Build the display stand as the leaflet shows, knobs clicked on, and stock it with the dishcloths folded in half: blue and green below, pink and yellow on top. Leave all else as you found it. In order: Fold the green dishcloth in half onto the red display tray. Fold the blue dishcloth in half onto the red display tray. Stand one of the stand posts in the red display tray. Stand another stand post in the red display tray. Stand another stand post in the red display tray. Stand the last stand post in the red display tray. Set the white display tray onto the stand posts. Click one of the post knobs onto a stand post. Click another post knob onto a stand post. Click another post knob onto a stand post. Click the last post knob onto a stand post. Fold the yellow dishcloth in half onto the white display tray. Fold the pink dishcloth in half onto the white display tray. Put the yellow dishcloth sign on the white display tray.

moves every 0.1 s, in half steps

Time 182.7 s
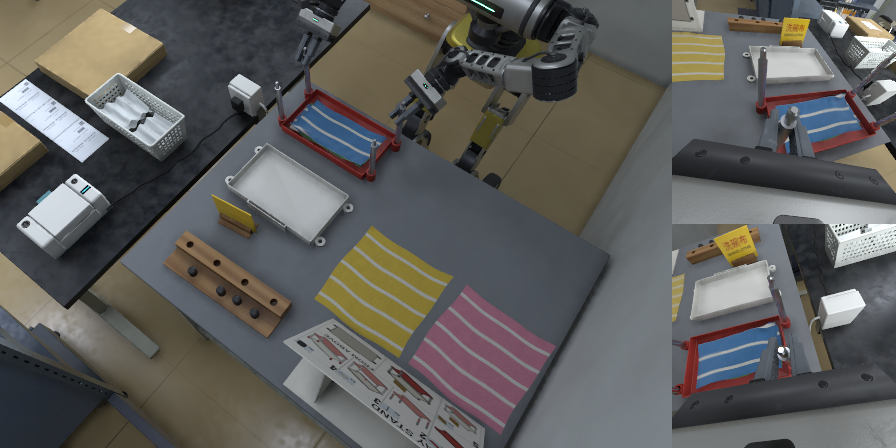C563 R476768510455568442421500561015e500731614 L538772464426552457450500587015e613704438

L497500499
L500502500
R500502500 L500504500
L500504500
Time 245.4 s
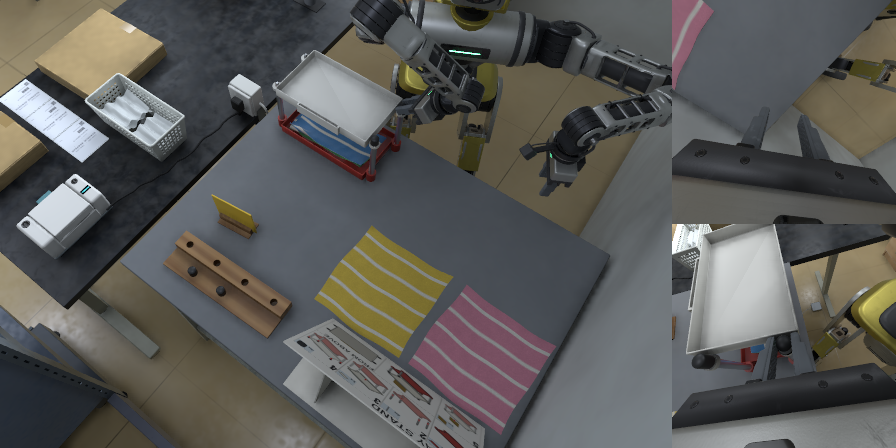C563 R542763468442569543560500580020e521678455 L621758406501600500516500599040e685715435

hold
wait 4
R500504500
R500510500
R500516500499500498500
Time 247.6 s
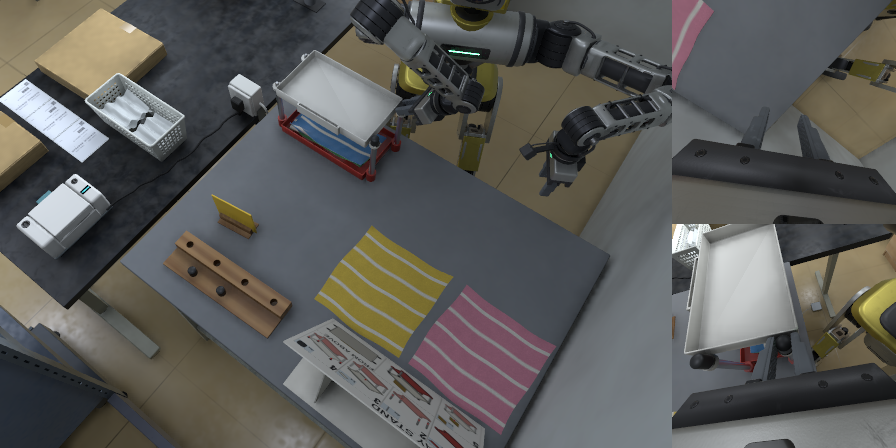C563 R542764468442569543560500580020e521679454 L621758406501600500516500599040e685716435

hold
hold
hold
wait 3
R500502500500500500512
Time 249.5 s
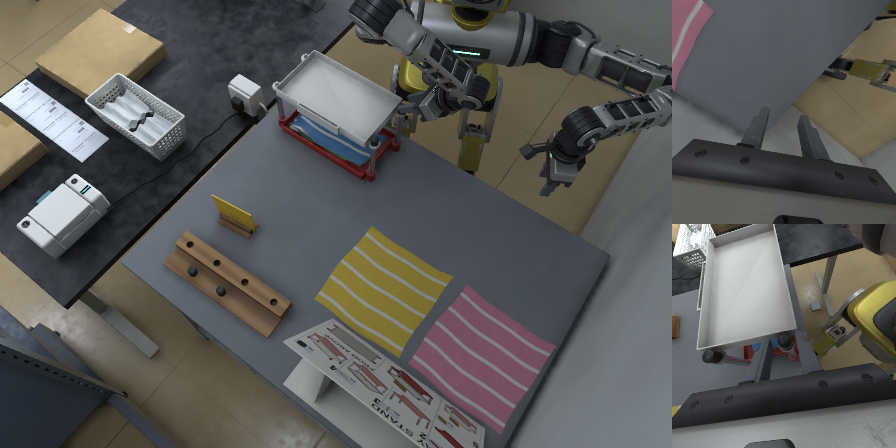C563 R545758466442570543560500580032e520677456 L621758406501600500516500599040e685715435

R505474487
R497476477499502498500
R489478468496504495500
R477482455492506492500
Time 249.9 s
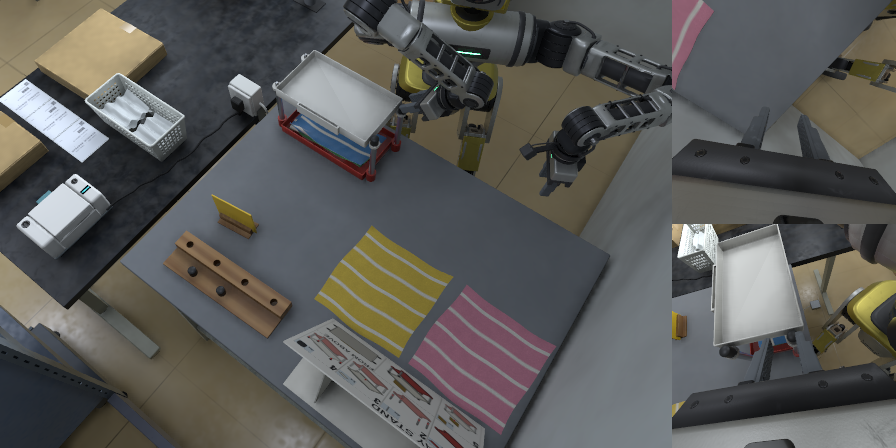C563 R544753461444571543561500579032e517676458 L621758406501600500516500599040e685715435

R468484444491508489500e452498514
R461488436490510487500e448500515
R456492436488512486500
R456496440486514486500
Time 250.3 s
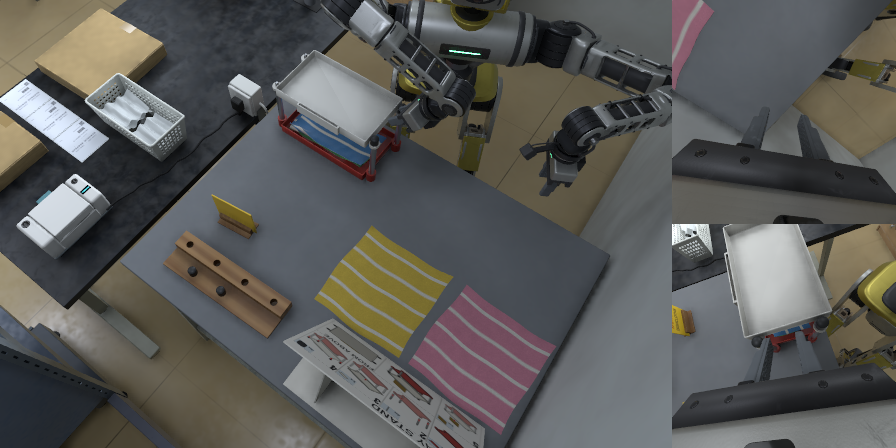C563 R536750448456580541567500574032e505676461 L621758406500600500516500599040e685715435

R459500448482514488500
R460504456481516491500
R460508460480518489500
R459510463478518489500
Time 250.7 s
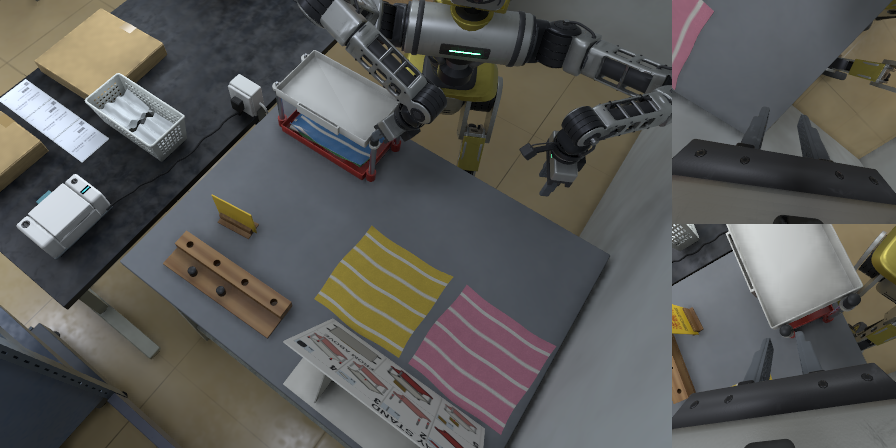C563 R527751437468589534576503565032e493679464 L621758406500600500516500599040e685715435

R459510465478518489500
R460510467480520489500e443528519
R460512467480520489500e438540517
R459512465478518489500e440542518
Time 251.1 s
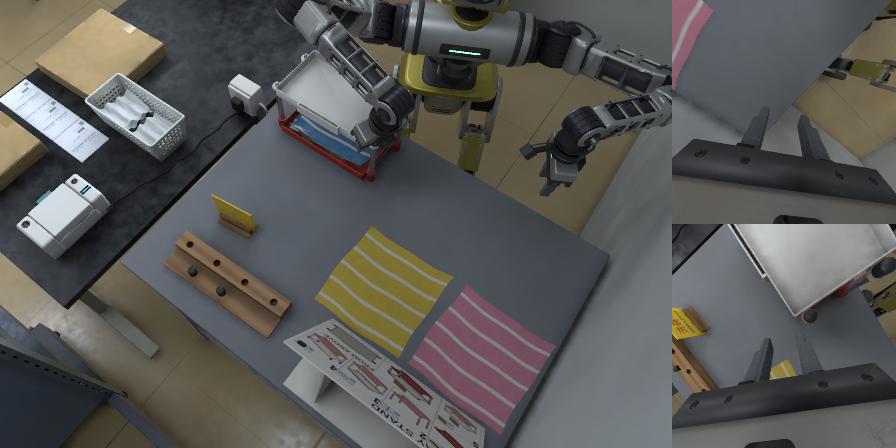C563 R517753429481595523586505552032e481684469 L621758406501600500516500599040e685716435

R459510465478518489500e446542520
R460510467480520489500e451540522
R459510465480520489500e458534524
R459508465478518489500
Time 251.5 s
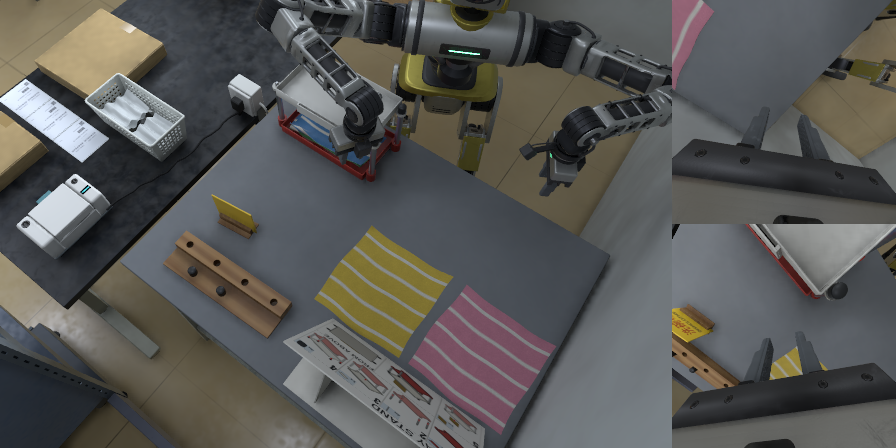C563 R508755422492599510593504537032e470693474 L621758406501600500516500599040e685715435

R459508465478518489500e467532525
R459510465480520489500e466540523
R457512464480520489500
R455512465478520494500
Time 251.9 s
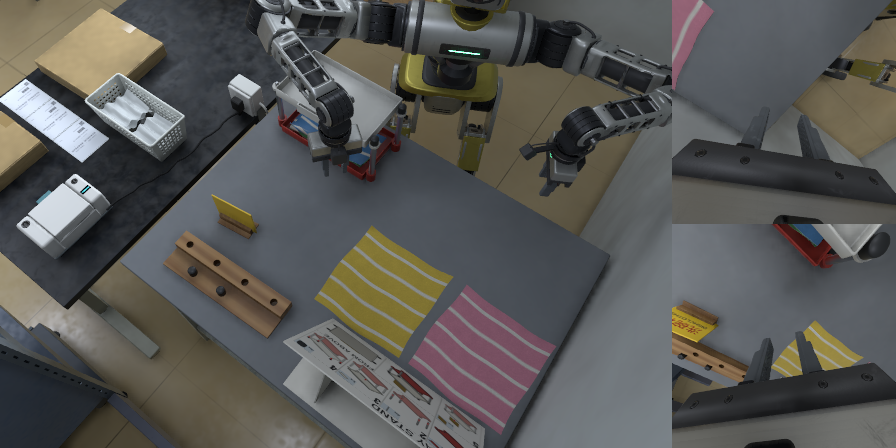C563 R500757415500600497597501524032e463701480 L621758406501600500516500599040e685715435

R455512465478520500500
R452516463479520502500
R450518462479522502500
R449518465480522504500e485530511
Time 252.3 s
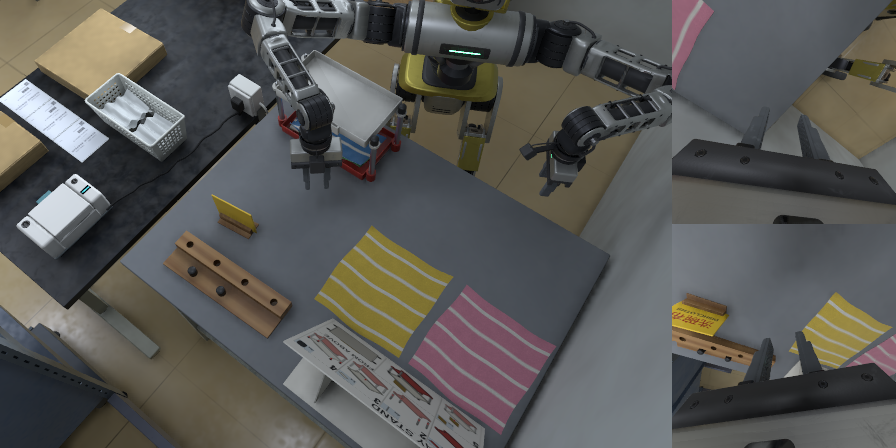C563 R488761405498598479600503506032e460705483 L621758406501600500516500599040e685715435

R451516464480522504500
R451516464479522502500
R449516465479522502500
R449516465480522504500
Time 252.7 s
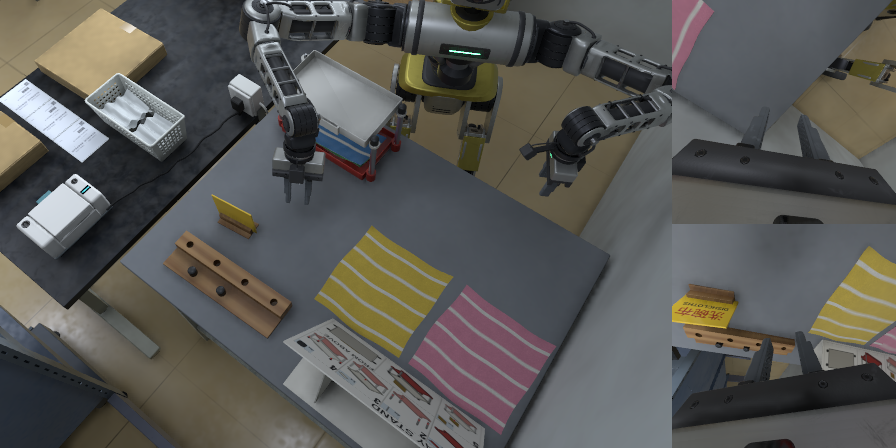C563 R477765398491593465599505488032e457710485 L621758406501600500516500599040e685715435

R449516465478522505500
R449516465478522505500e493524503
R449516465479524502500e495524498
R449516465479522502500
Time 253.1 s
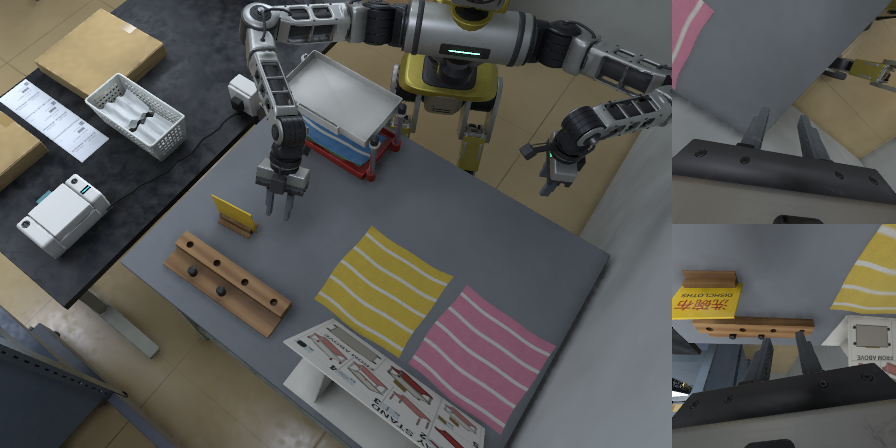C563 R465769390481586453595504470032e456714485 L621758406501600500516500599040e685716435

R449516467480522504500
R449516467480522504500
R450518462480522504500
R452524462484516504500
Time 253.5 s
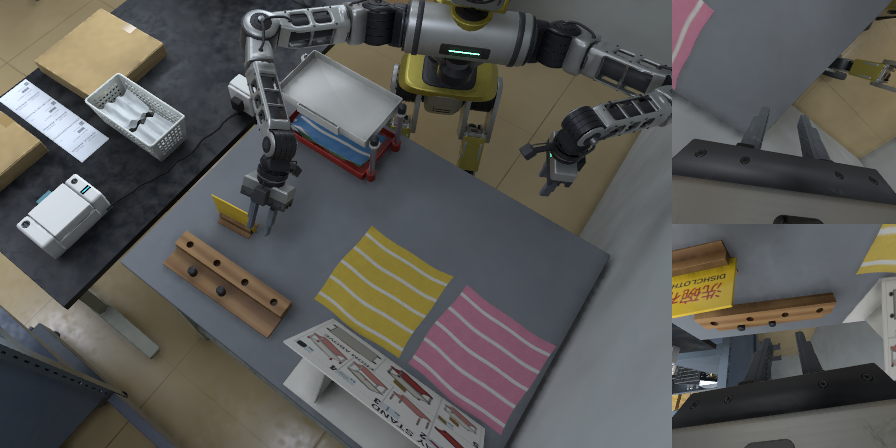C563 R454772382470578445589501454032e457717482 L621758406501600500516500599040e685716435

R453530461489510505500
R453532461492508506500
R455534460493508505500
R458532461493508505500
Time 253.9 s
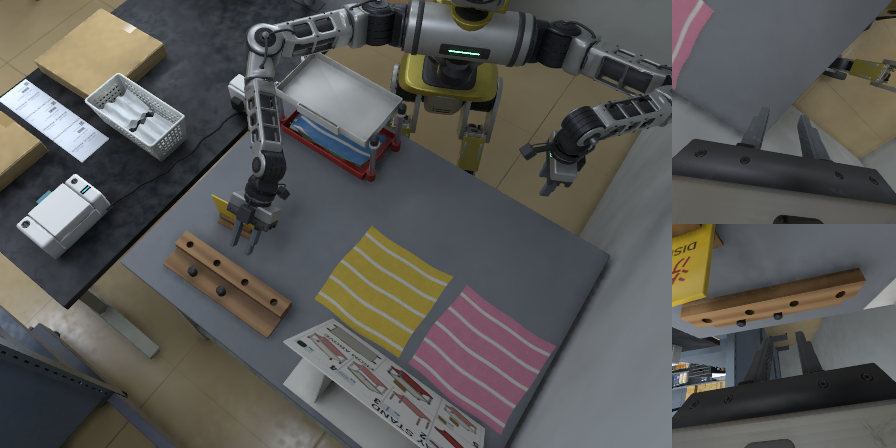C563 R444779374464573442585501448032e459721475 L621758406501600500516500599040e685715435

R461532464493508505500
R469530467494506502500
R476528473496502502500
R482526477
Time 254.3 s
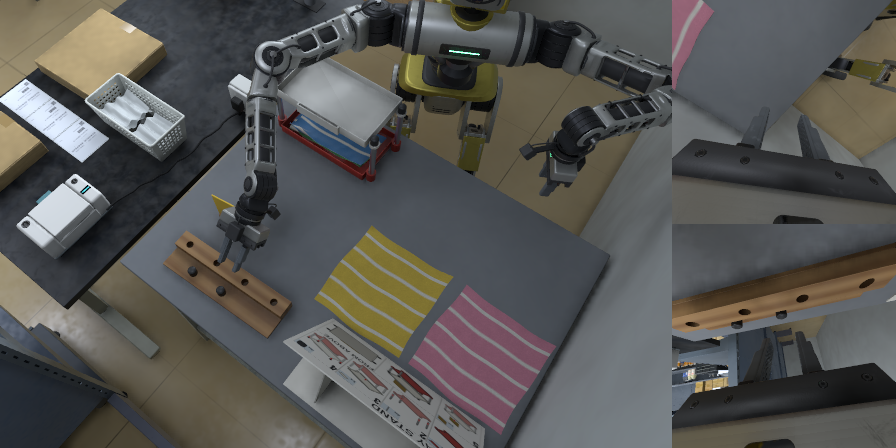C563 R436786366460570441583500444032e463726467 L621758406501600500516500599040e685715435

R485526480
R488526481
R489526485
R490522487
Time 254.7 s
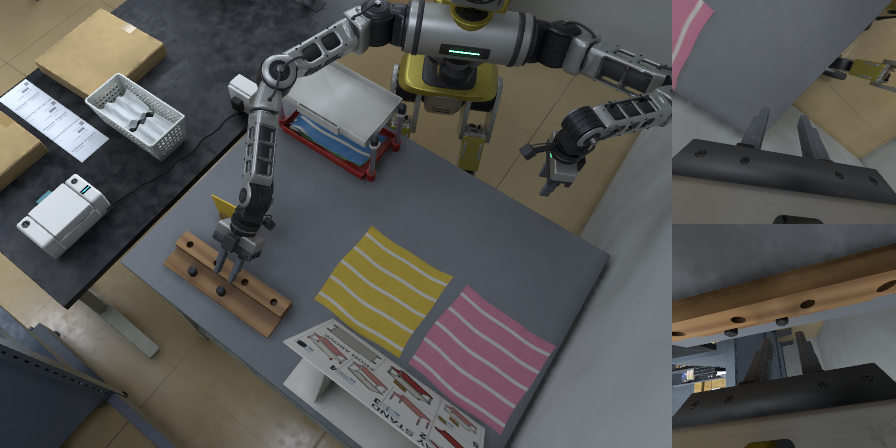C563 R433792362459570441583500444032e466730462 L621758406501600500516500599040e685716435

R493518488
R494514490
R496508495
R497502499
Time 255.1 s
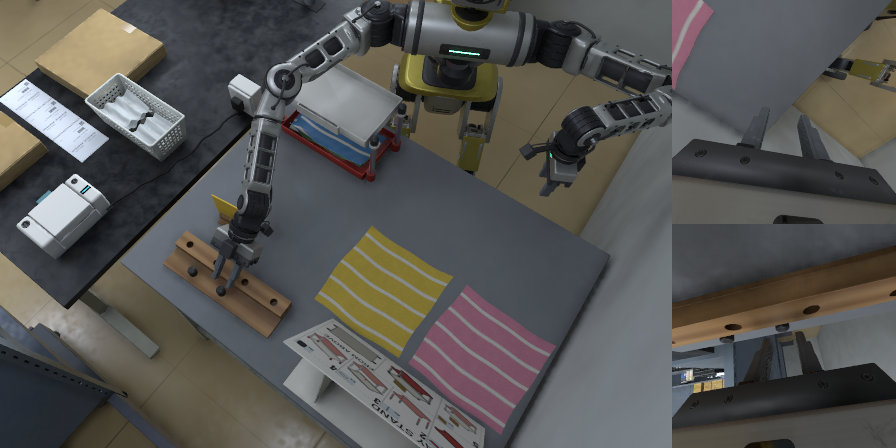C563 R431796360459569441583500444032e469733459 L621758406501600500516500599040e685716435

hold
hold
R499502498
hold
R499504498
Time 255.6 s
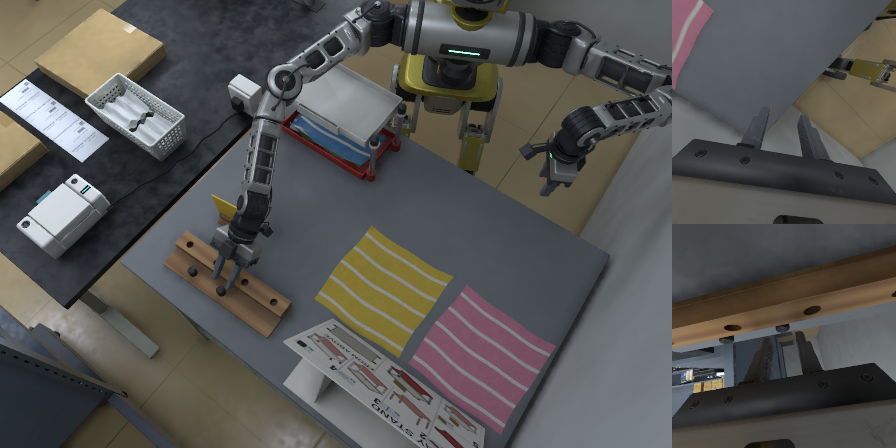C563 R431796360459569441583500444032e469733458 L621758406501600500516500599040e685716435

R498508496
R498510494
R496508495
R496508495
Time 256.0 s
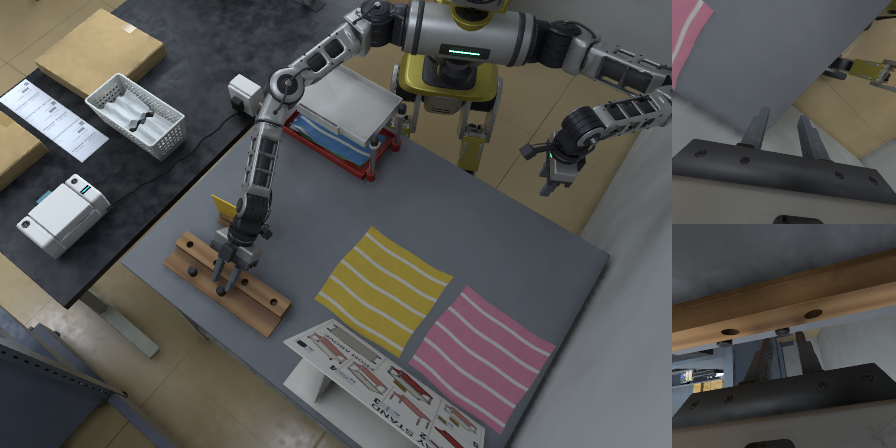C563 R431798359459569441583500444032e470735457 L621758406501600500516500599040e685716435

R496510495
R496510495
R496510495500502500500
R496508495
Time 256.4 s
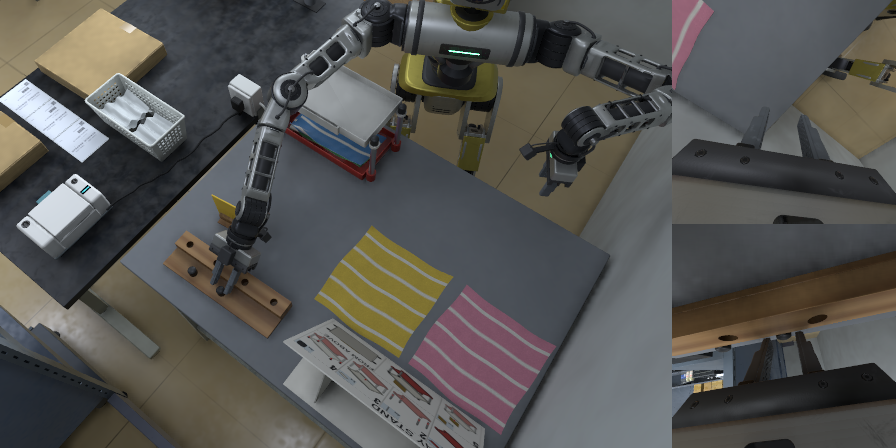C563 R430800358459570441582500443032e472738455 L621758406501600500516500599040e685716435

R498508494
R497510497
R497510497
R498508494
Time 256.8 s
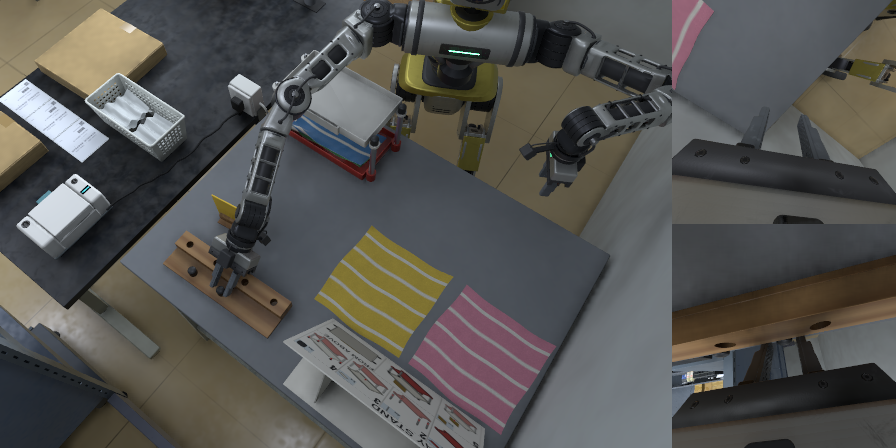C563 R429802357459569441582500443032e474740453 L621758406501600500516500599040e685716435

R498508496
R497506499
R499502498
R499502498
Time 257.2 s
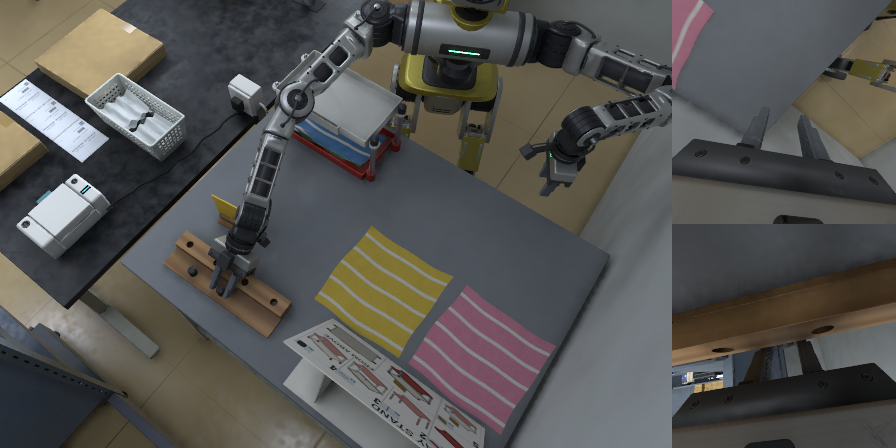C563 R429803356459569441582500443032e476742452 L621758406501600500516500599040e685716435

hold
hold
hold
R500500500500500500468
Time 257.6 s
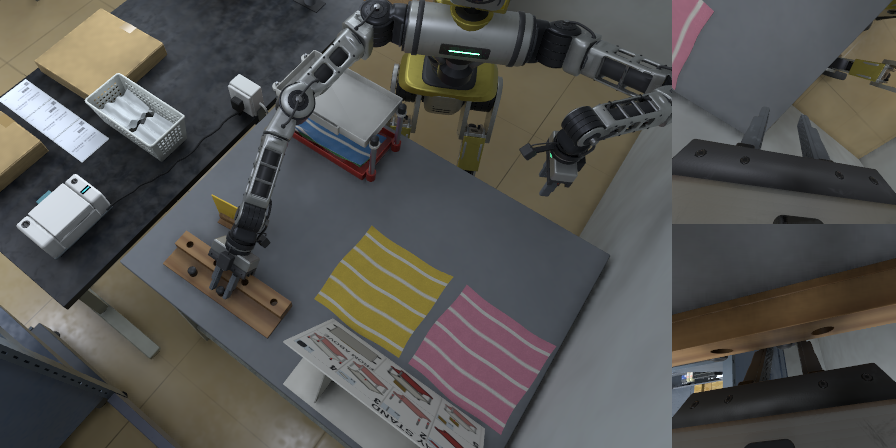C563 R429803356459569441582500443030e476742452 L621758406501600500516500599040e685716435

hold
hold
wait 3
R500496500
R501492502
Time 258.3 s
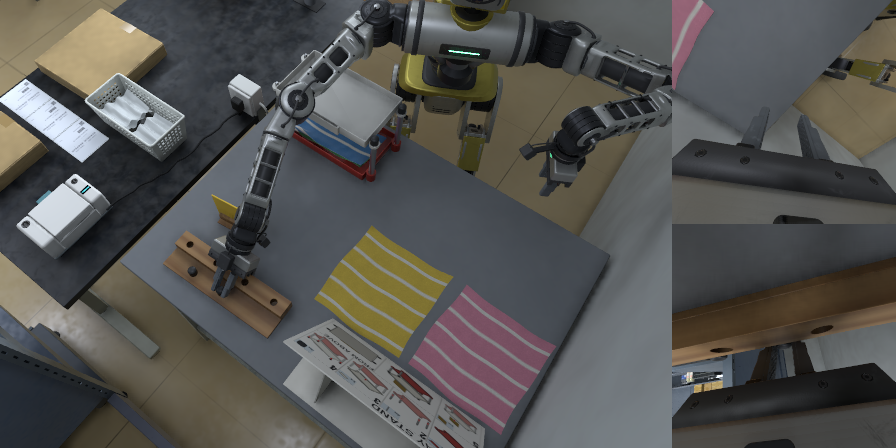C563 R429803356459569441582500443020e476742452 L621758406501600500516500599040e685716435

R501486502
R503478501
R504472505
R504466509499498498500
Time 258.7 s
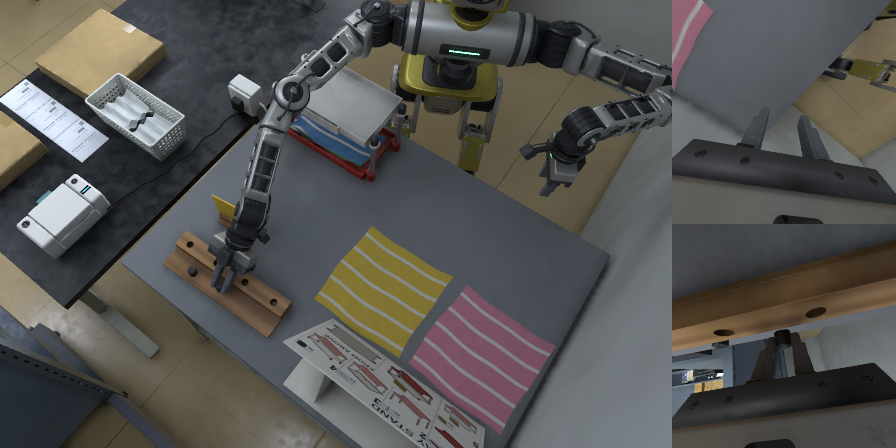C563 R429798357459569441582500443020e473738454 L621758406501600500516500599040e685716435

R509460516e471454525
R514454524e468448537
R519446535e463446546
R522442543e462450555
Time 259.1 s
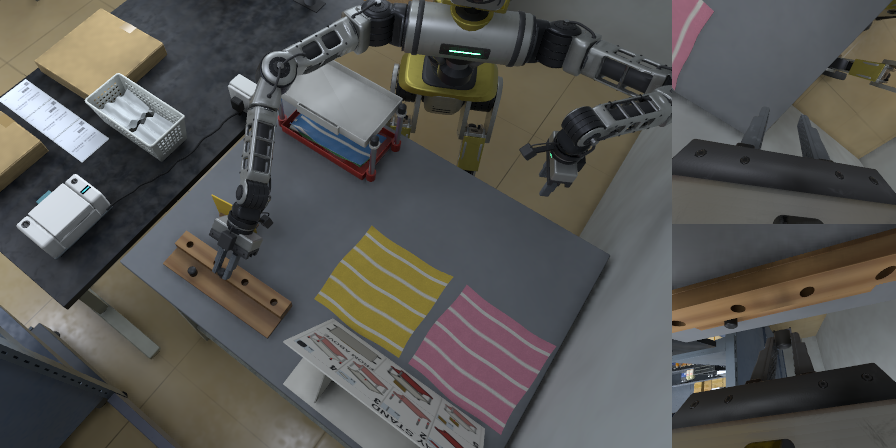C563 R433786363460569440583500444020e466727462 L621758406501600500516500599040e685715435

R524438548
R526438552
R522444558e466486570
R517450562500496500500e468498574
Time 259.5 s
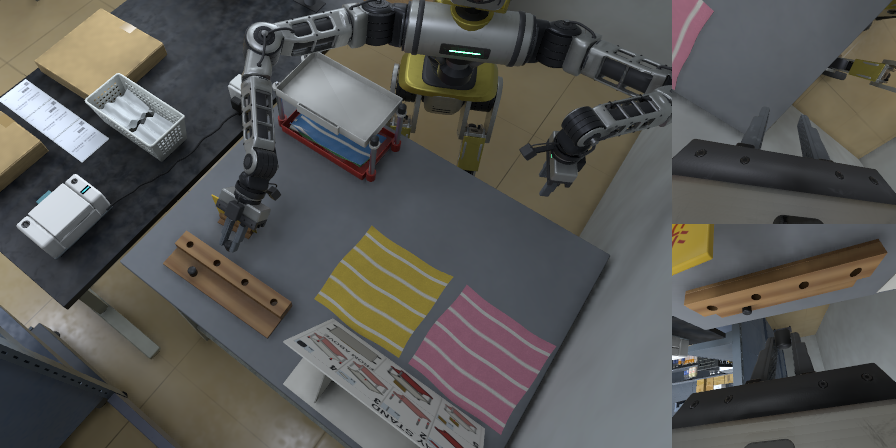C563 R438774375460569440583500444020e458720477 L621758406501600500516500599040e685715435

R510458567500486500500
R506466573502478499500
R501474580502476499500
R498478583500476500500
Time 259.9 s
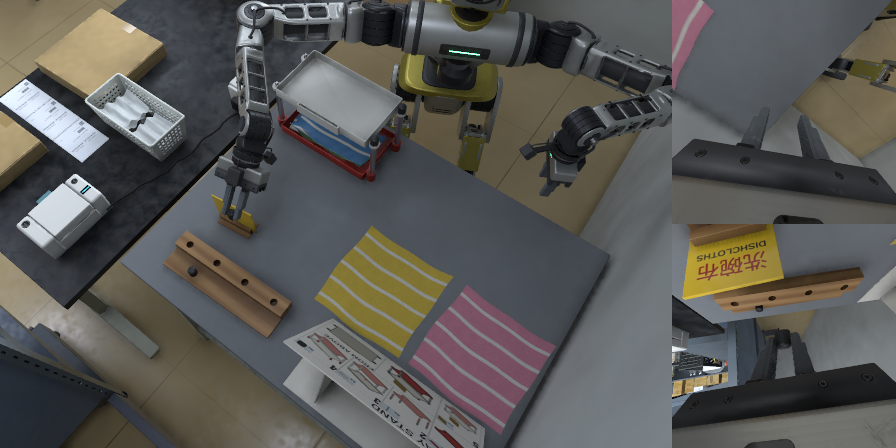C563 R439766392470569435591500458020e452723497 L621758406501600500516500599040e685716435

R498478583500474500500
R498480583502474499500
R496480584502474499500
R496478584500474500500
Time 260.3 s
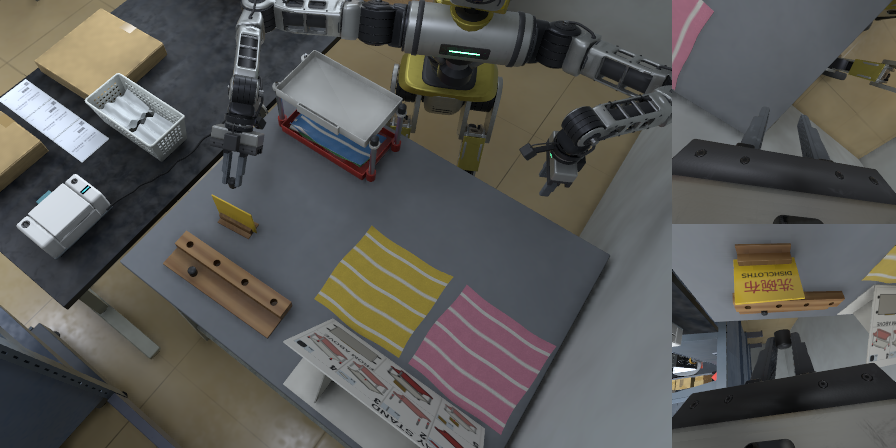C563 R439761411483569430597500476020e452733518 L621758406501600500516500599040e685716435

R496478584500474500500
R496480584500476500500e523548566
R497480586500476500500e526548558
R498480585502474499500e526544548
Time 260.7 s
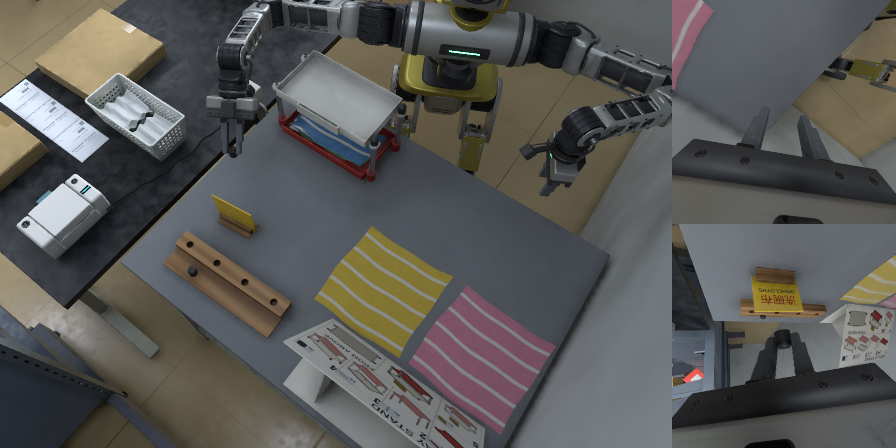C563 R438757430496569428600500494020e457743534 L621758406501600500516500599040e685716435

R497478586502474499500e526536541
R497478586500474500500e525532533
R498480585500474500500e522528528
R501482582500474500500e520524522
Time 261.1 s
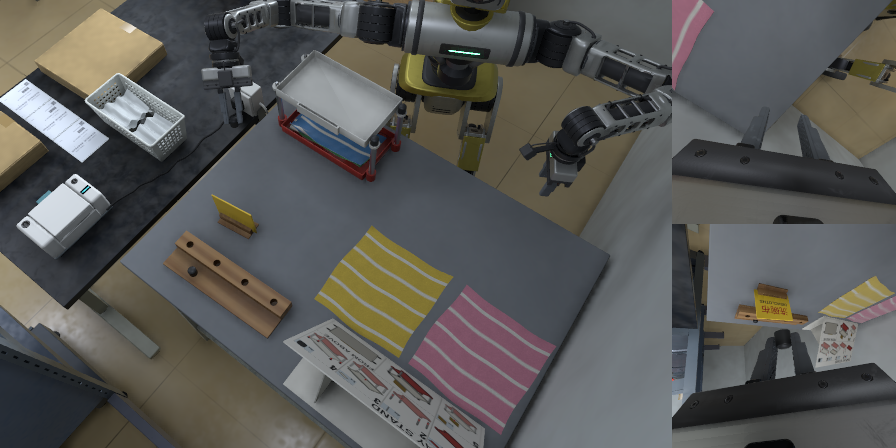C563 R439753449509569428599500513020e463751541 L621758406501600500516500599040e685715435

R505488576502472499500
R511492569502470499500
R517496562500470500500
R520498559500468500500
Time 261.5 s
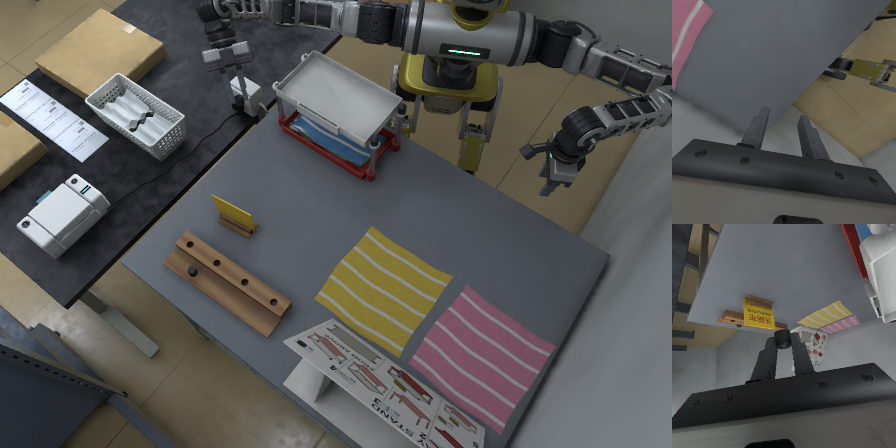C563 R442751463525569432594500534020e466754545 L621758406501600500516500599040e685715435

R521500556500468500500
R522502554500468500500e509494518
R524502553500468500500e510484524
R525502555502470499500e510480524
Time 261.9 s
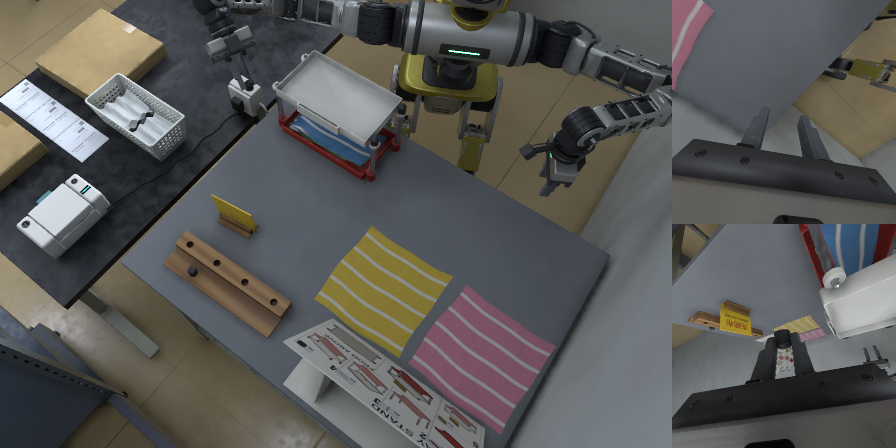C563 R447752476540569440583500556020e468753550 L621758406501600500516500599040e685716435

R524504553502470499500e513480525
R523504551500470500500e512480523
R523506545500472500500e511480521
R524510538500476500500e514478524
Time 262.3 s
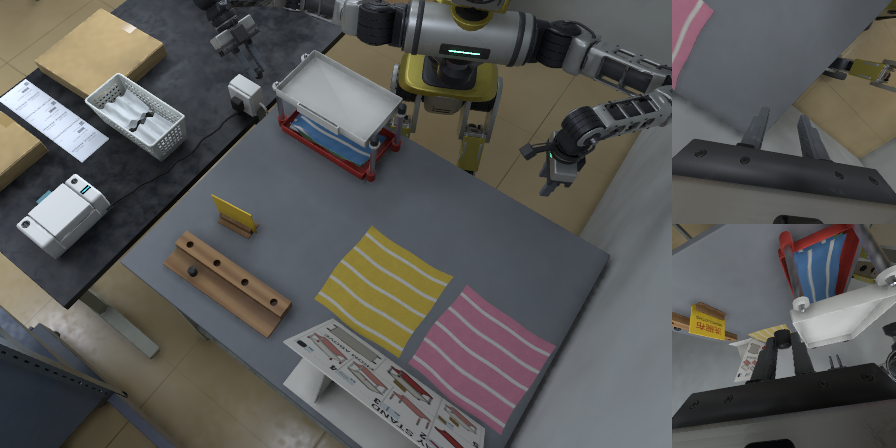C563 R452753486552570451569500573020e471749555 L621758406501600500516500599040e685715435

R525512529500482500500e517478525
R524512521500488500500e515482522
R521514513500490500500e514486518
R517512510499492498500e513488516
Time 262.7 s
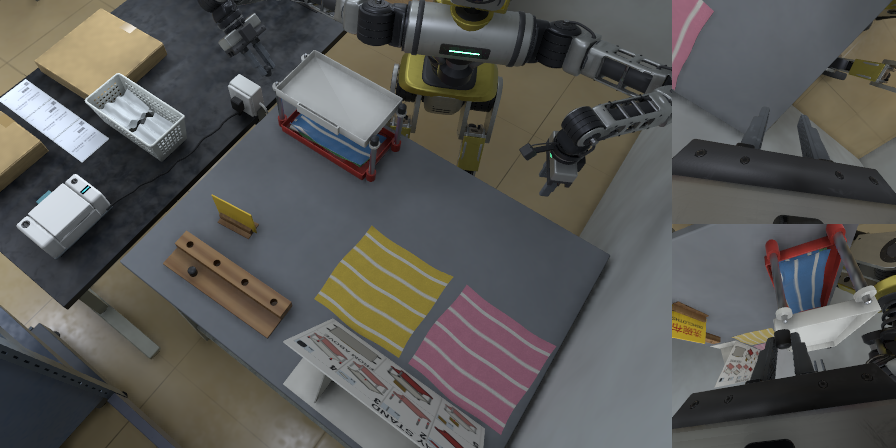C563 R457756490557569456561500579020e475745560 L621758406501600500516500599040e685716435

R514508507502494499500e509488511
R509506505e505490507
R503504501500498500500e505492507
Re501496502
